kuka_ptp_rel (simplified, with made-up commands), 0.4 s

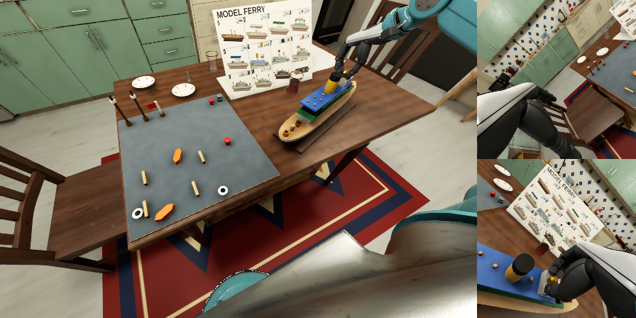R joints 104 87 -76 87 86 -66 3, 538 -565 166, 0 -2 -100, 100 -6 0, 19, tips 14 29 124, 24 62 125, 6 63 125. L joints 143 73 -66 107 98 -113 36, 417 380 400, 0 0 -100, -100 0 0, 96, tips 15 12 123, 21 -106 124, 4 -106 125. Torso joints 159. Base. Head -26 54. Camera 202 -32 439, 52 -25 -81, -43 -90 0

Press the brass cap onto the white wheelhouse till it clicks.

R: PTP_REL {A1 1.37, A2 -0.71, A3 1.70, A4 -0.81, A5 -0.17, A6 -3.03, A7 -0.35}
R: GRIP(17.0)
R: SET_thumb({thumb_x 0.5, thumb_y 3.0, thumb_z 0.0})
R: SET_index({index_x 0.0, index_y -0.3, index_z 0.2})
R: SET_middle({middle_x 0.0, middle_y -3.1, middle_z 0.0})
